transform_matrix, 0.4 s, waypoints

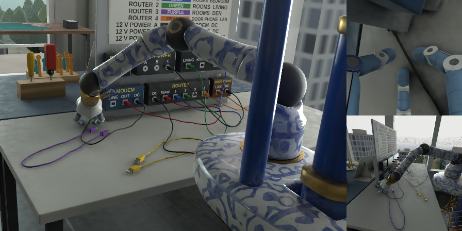R 701 306 819, 69 -14 -71, -70 13 -70, 28, tips 0 -22 147, 19 10 146, -19 10 146. Base. Camera -651 648 1315, 84 -43 -32, -43 -90 7
matrix: -0.190 -0.698 0.690 0.701 -0.982 0.130 -0.139 0.306 0.007 -0.704 -0.710 0.819; gripper: 0.028; thumb: 0.000 -0.022 0.147; index: 0.019 0.010 0.146; middle: -0.019 0.010 0.146
base: 0.000 0.000 0.000

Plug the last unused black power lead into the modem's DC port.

matrix: -0.191 -0.699 0.689 0.701 -0.982 0.131 -0.140 0.305 0.008 -0.703 -0.711 0.815; gripper: 0.012; thumb: 0.000 -0.013 0.147; index: 0.012 0.007 0.146; middle: -0.012 0.007 0.147
